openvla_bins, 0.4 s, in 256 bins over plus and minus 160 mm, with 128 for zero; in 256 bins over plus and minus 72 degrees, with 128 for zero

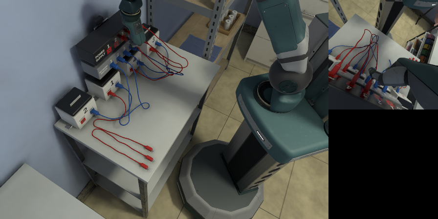R -137 -259 876, -53 7 85, 52 81 26, 0, tips 61 51 110, 20 44 118, 6 40 64. Base. Camera 841, 5 -56 -82

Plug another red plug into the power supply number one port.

168 172 94 124 144 145 0 124 129 129 128 128 128 128 128 128 128 128 128
